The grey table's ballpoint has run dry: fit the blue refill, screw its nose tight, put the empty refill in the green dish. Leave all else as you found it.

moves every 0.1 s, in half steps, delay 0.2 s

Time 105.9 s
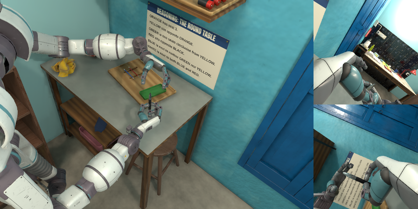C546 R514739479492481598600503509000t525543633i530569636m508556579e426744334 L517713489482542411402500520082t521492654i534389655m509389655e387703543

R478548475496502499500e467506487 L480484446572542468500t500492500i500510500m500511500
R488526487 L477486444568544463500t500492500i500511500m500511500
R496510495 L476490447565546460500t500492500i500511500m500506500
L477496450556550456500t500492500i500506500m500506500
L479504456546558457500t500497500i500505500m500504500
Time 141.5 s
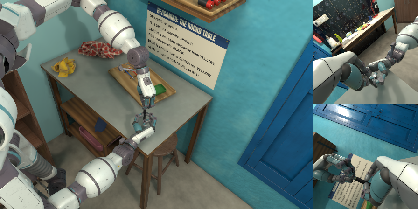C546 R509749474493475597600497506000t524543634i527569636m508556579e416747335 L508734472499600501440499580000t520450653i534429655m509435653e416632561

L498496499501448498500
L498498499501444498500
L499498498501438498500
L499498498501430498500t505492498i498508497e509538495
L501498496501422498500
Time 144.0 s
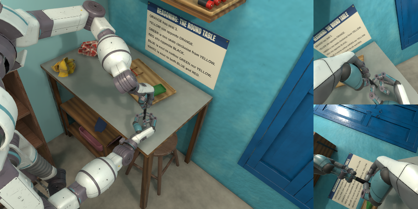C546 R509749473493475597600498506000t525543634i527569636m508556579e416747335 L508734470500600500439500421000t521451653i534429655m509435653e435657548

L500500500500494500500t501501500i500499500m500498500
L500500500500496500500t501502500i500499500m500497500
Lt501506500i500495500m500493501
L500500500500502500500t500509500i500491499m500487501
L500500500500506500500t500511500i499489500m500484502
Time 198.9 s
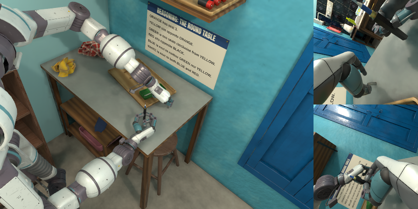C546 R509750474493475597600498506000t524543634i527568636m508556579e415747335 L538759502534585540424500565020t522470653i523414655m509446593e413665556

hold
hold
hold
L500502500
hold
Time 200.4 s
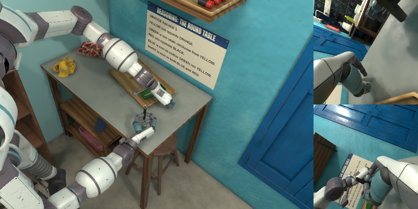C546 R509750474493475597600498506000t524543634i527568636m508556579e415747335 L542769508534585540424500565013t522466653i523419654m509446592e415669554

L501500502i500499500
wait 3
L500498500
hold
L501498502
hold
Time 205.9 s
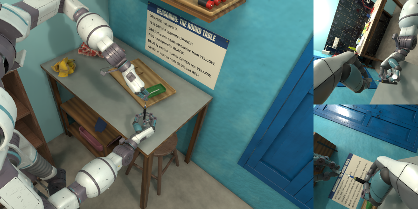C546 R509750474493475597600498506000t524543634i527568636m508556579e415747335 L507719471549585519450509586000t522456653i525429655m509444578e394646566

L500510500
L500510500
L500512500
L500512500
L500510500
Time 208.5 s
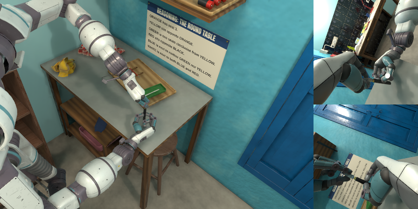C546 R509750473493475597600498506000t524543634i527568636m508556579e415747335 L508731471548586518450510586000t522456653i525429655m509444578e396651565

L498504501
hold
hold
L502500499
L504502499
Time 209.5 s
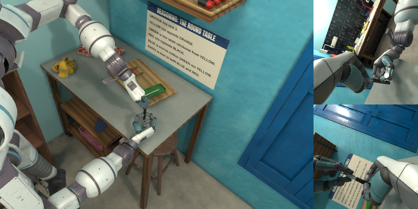C546 R509750473493475597600498506000t525543634i527568636m508556579e415747335 L508732471548586518450510586000t522456653i525429655m509444578e397651565

hold
L502502499
L502504499
hold
hold
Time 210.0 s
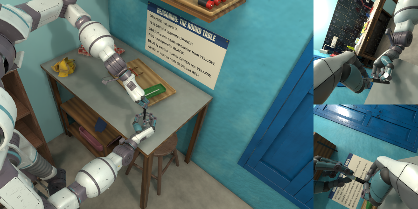C546 R509750474493475597600497506000t525543634i527568636m508556579e415747335 L508733471548586518450510586000t523456653i524429655m509444578e396651565

L500500500
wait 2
Lt501495499i501506498
Lt500499500i500501500
Lt500501500i500499500
hold
Lt500501500
Li500499500
Lt500504500i499496500
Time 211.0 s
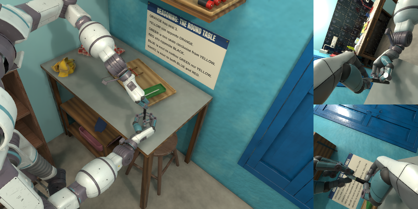C546 R509750474493475597600498506000t525543634i527568636m508556579e415747335 L508733471548586518450510586001t522458653i524427655m509444578e396652565

Lt500509500i499491499m500501505
Lt500511500i499489499
Li499492500m500501510
Lt499504500m500499506
Lm500500504
Lm500500503
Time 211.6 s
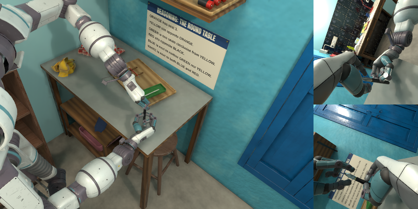C546 R509750474493475597600498506000t525543634i527568636m508556579e415747335 L508733471548586518450510586017t522468653i523416655m509446586e396652565

Lm500500503
L500500500499498504500
L502500499496486514500m500500503
L506500500490474524500
L509500502482462532500
L509500503476450538500
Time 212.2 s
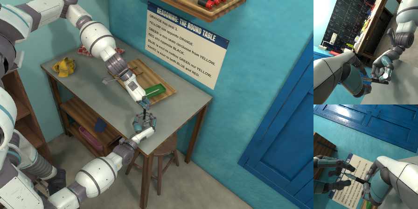C546 R509750474493475597600498506000t525543634i527568636m508556579e415747335 L508733471541589519444508583018t521469653i523415655m509445592e398652564

L510502505470438538500
Rt500511495 L508502506467428531500e518516490
L504502505473420521500e512524492
L501500504483414511500
L499502502491412505500
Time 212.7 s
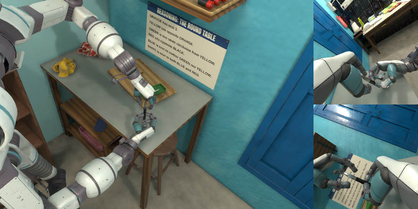C546 R509750474493475597600498506000t524543634i527568636m508556579e415747335 L508734472504600506409502540018t521469653i523415655m509446593e404654562

L502498499498410499500e541546471
L499500498501410498500
L499500496502412499500
L499504496504416501500e573554449
L499500498504430501500
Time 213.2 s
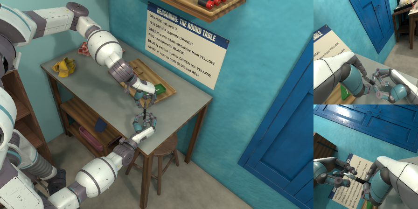C546 R509749474493475597600497506000t524543634i527568636m508556579e416747335 L508734472500600498408499461018t521469653i523415655m509446593e412665557

L499498498504460501500
hold
hold
L500500500
L502500499502500499500t500498500i500503500
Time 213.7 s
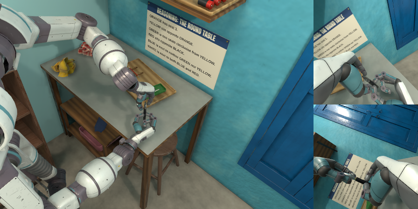C546 R509750473493475597600498506000t524543634i527568636m508556579e415747335 L508734471500600499431499428018t521469653i523415655m509446593e423674548

L501498498502498499500t500496500i500505500
L501496496500496500500t500496500i501506500
L499498498500494500500t500496500i501506500
L500500500500494500500t500497500i501506500
L500500500500496500500t500497500i501505500
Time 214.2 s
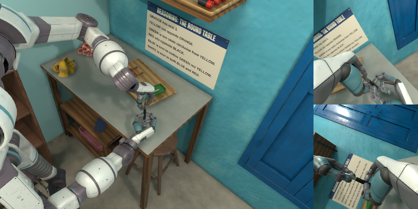C546 R509750473493475597600498506000t524543634i527568636m508556579e415747335 L508734471500600500432500426012t521465653i523420655m509446593e424674547

L500500500500496500500t500497500i501505500
Lt500496500i500505500
Lt500496500i500505500
L500500500500502500500t500496500i501506500
L500500500500504500500t500496500i500501500
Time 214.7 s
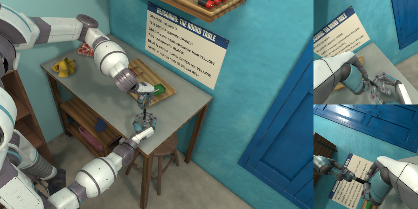C546 R509750474493475597600498506000t524543634i527569636m508556579e415747335 L508734471500600500435500424003t522461653i524428655m509446593e425675547

L500500500500506500500t500499500i501503499
L500500500500520500500t500496499i501506498m500500498
L501500502500558500500t500493498i501510497m500501496e458460540
L501500502500594500500t500491497i501510496
L499498504498608501500t501490497i502510497m500500496e416430562
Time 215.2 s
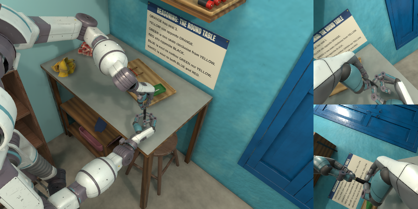C546 R509750473493475597600498506000t524543634i527569636m508556579e415747335 L508734471500600500430500429001t522459653i525430655m509446592e424674548

L499496504498608499500m500500496
L501498504496596499500m500500496
L502500501496584499500m500500496e459452525
L502498501496576499500
L502498501496570499500m500500496
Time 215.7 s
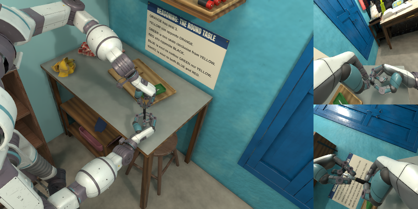C546 R509750474493475597600497506000t524543634i527569636m508556579e415747335 L508734471499600502401499517000t521458653i525431655m509446585e407659560

L501502502496566501500
L502500501496562501500m500499497e520466503
L504498501498560501500
L502500501498562501500
L502498501499564502500t502491498m500499499
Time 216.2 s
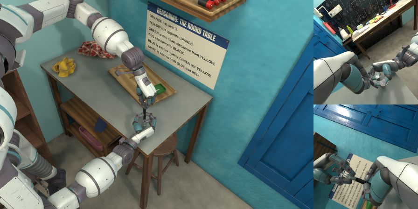C546 R509750474493475597600498506000t524543634i527569636m508556579e415747335 L509734471500600501429500570000t521458653i525431655m509445580e407650562

L502498501499568502500e545498483
L502500499501572502500
L504498499501576502500
L501502498501588502500e575516463
L501502498501602502500
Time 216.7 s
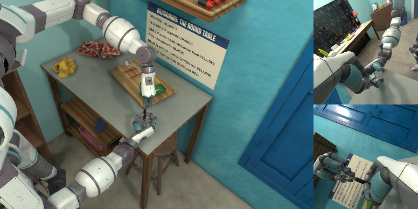C546 R509749474493475597600497506000t524543634i527569636m508556579e415747335 L509734471501600501482500598000t522458653i525431655m509444579e416649559

L501500498501612502500e601508441
L501500498503614503500
L503500497503614503500e599496431
L501502496505616503500
L499500498504616501500e579486437
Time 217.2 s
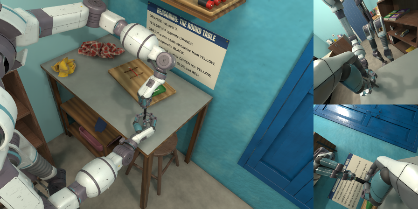C546 R509750474494475597600498506000t524543634i527569636m508556579e415747335 L509734471501600499570500572000t522458653i525431655m509444579e437652547

L499500498504614501500
L499500498504614501500e557478452
L499502498504608501500
L499500498504570501500
hold
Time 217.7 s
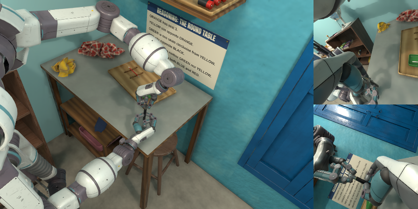C546 R509750473494475597600498506000t524543634i527569636m508556579e415747335 L509734470500600498597500477000t522458653i525431655m509444579e455649533

hold
hold
Lt502493498i500507498
L502500499t501506501i499490502m499504512
L502500499500502500500t500529503i501467503m498492547
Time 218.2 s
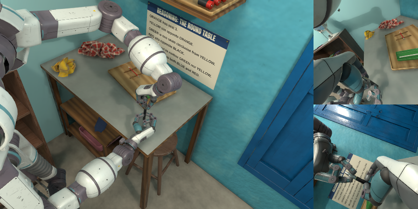C546 R509750474493475597600498506000t524543634i527569636m508556579e416747335 L508734471499600500591501458000t522458653i525431655m509444579e458648531

Lt498542502i506450500m499452571
Lt499545498i506459498m501432560
Li507478497m502435528
Lt501517497i505486497
Lt500509498m501484499
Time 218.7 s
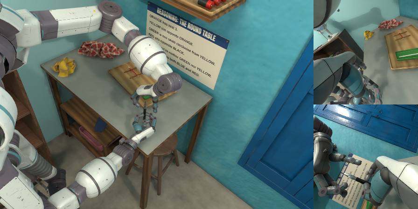C546 R509750474493475597600498506000t524543634i527569636m508556579e415747335 L509734470499600500590501457093t521502655i530382656m508395654e459648530

Li501493498
hold
L500500500500496500500t500494501i500501500m500502500e500492500
L502500501500462500500t500491501i500505500m500506500e499476504
L505500503499418498500t500488501i500508500m500509500e486484517
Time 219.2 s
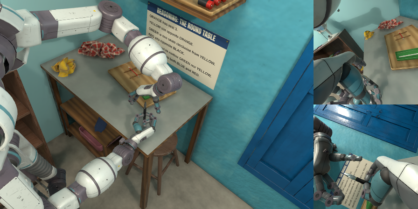C546 R509750474493475597600498506000t524543634i527569636m508556579e415747335 L509734470499600500590501457119t521514652i534371654m509370654e459648530

L506500505500390500500t500489500i500507499m500510500
L502500508498380501500t500489500i500505498m500511500e444522550
L500498508498382501500t500489500i500505499m500511500e428526561
L498496507498388499500t500489500i500507500m500511500e419522564
L497500503496390499500t500489500i500510500m500511500
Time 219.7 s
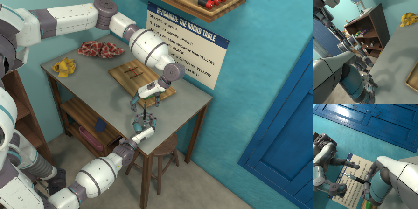C546 R509750473493475597600498506000t524543634i527569636m508556579e415747335 L510734471500600502593499537092t522497653i533384655m509384654e453647536

L499496502496386499500t500489500i500511500m500511500e400500569
L497498503498384499500t500489500i500511500m500511500
L497496503497388497500t500491500i500511500m500511500e397486560
L496496501497398497500t500492500i500511500m500511500
L496496501495414497500t500494500i500511500m500505500
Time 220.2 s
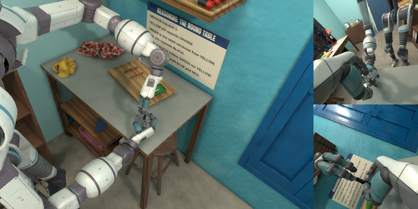C546 R509750473493475597600498506000t524543634i527569636m508556579e416747335 L509734472499600502517498599059t522480653i533399655m509402654e430649552

L496500499497426497500t500499500i500505500m500505500e441480528
L498500499497434497500t500498500i500504500
L499496496497440497500t500501500i500501500m500501500
L497500497497444497500m500501500e474482512
L498498499499446498500
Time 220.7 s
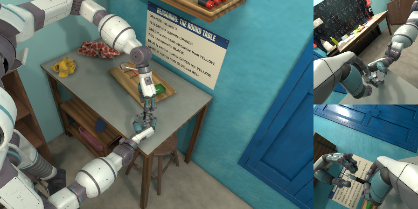C546 R509749473493475597600497506000t524543634i527569636m508556579e416747335 L508734472499600501447499585043t522474653i533411655m509411654e413644561

L498498499499446498500t500496500i500502500m500502500
Rt502510495 L497500497501444498500t500498500i500501500m499500500
L497500497501442498500t500497500i500502500m500501500
L499498498501436498500t499500500i501500500m500499500
L500500500499428498500e510532491
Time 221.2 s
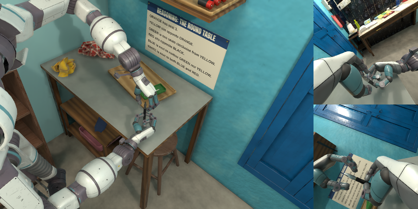C546 R509750473493475597600498506000t524543634i527569636m508556579e415747335 L508734471499600500413499549040t522472653i533412655m509412654e408644563

L499500498501422498500i500499500
L501498496502410499500
L500500494502398499500e575552459
L503500495502388499500t501500500
L505500494504382501500e606562429
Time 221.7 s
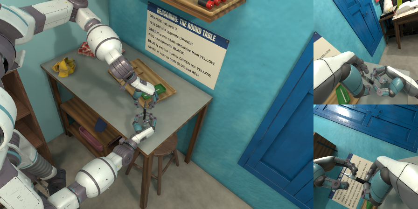C546 R509750474493475597600498506000t524543634i527569636m508556579e415747335 L507734471499600499402499479040t521472653i534412655m509411654e412654560

L503500495504414501500
L501498496506462500500
hold
L498500501502498501500
hold
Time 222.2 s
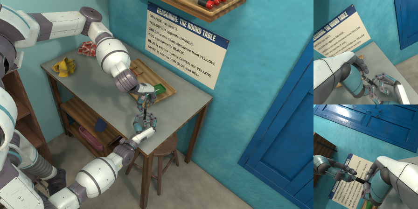C546 R509750473493475597600498506000t524543634i527569636m508556579e415747335 L508734470500600499438499422040t522472653i533412655m509411654e430665548

Lt500499500i500501500
L500500500t500496500i500504500m500504500
L499500502500496500500t500495500i500505500m500505500
L499500502500494500500i500505500
L501500502500494500500t500496500i500505500m500505500
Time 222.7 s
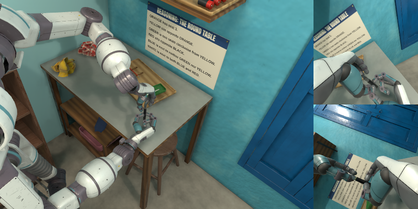C546 R509750473493475597600498506000t524543634i527569636m508556579e415747335 L508734470500600500438500421036t522470653i533414655m509413654e431666547

L502500499500496500500t500496500i500505500m500505500
L500500500500494500500i500505500m500505500
L500500500500494500500t499496500i500505500m500505500
L500498500502494499500t499496500i500505500m500505500
L500500500502496499500t500496500i500505500m500505500
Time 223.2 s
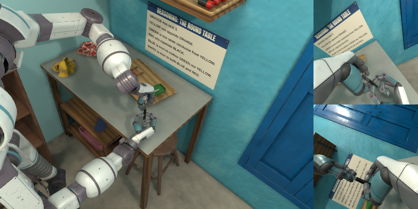C546 R509750473493475597600498506000t524543634i527569636m508556579e415747335 L508734471500600500443500418023t522465653i534422655m509421654e431666546

L500500500500496500500t500496500i500506500m500505500
L500500500t500495500i500506500m500505500
L500500500500502500500i500506500m500505500
L500500500500504500500t500495500i500506500m500505500
L500500500500506500500t500495500i500501500m500505500
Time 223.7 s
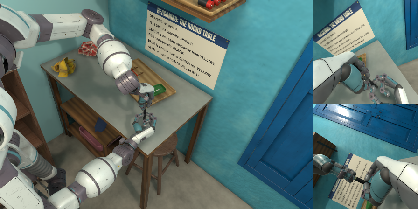C546 R509750474493475597600498506000t524543634i527569636m508556579e415747335 L508734471500600500446500416008t521458653i534430655m509429654e432667546

L500500500500506500500t500499500i500502499m500502500
L500500500500506500500t500497498i499504498m500501499
L500500500500504500500t501494498i499506498
L498500501500506500500m500501499
L498500501500538500500m500502499e473472527
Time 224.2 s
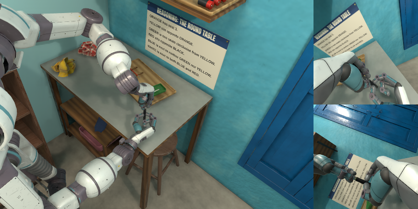C546 R509750473493475597600497506000t524543634i527569636m508556579e415747335 L508734471500600500441500419002t521456653i534432655m509433654e431667546

L499500502500584500500
L497498505498608501500t501494498i499505498e407438567
L496498507498612501500t501493498i498506498m499502499
L497498505498604499500t501492497m499503498
L501498502496594499500m499503499e435452534
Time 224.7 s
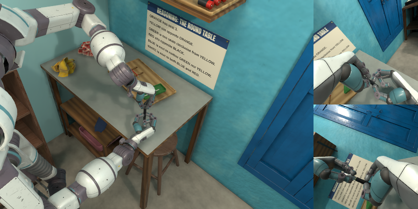C546 R509750474493475597600497506000t524543634i527569636m508556579e416747335 L508734471499600502406499466001t521454653i534433655m509433654e421658555

L501498502496584499500t501492498m500503499
L503498503496574499500
L501500504496566499500e494462508
L501498504496562501500
L502498501496558501500e516462499
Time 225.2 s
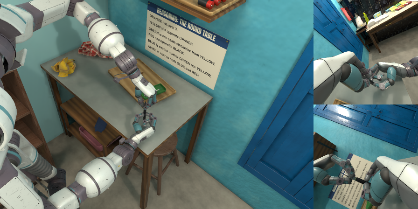C546 R509750474493475597600498506000t524543634i527569636m508556579e415747335 L507734472500600502409499542000t522453653i534433655m509434654e408647562

L504498501498554501500
L504498501498552501500
L502500501499554502500e529494491
L502500501499558502500e536496487
L504500501498562501500
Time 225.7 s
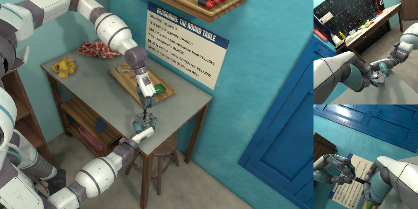C546 R509750474493475597600498506000t524543634i527569636m508556579e415747335 L508734472500600501442499581000t522453653i534433655m509434654e411640562

L506496498498566501500
L504500499501580502500e562518471
L503500497501594502500
L505500496501606502500e595514447
L505500494502614501500
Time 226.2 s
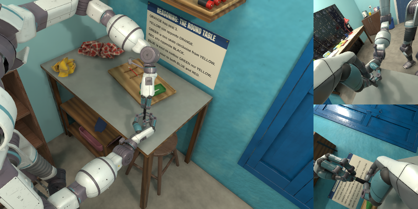C546 R509750474494475597600498506000t524543634i527569636m508556579e415747335 L508734472501600500502500600000t522453653i534433655m509434654e422642558

L505500494502620501500e608500426
L502502493503620503500
L502500493505620503500e593490427
L500500494504620501500e581484430
L500500494504622501500
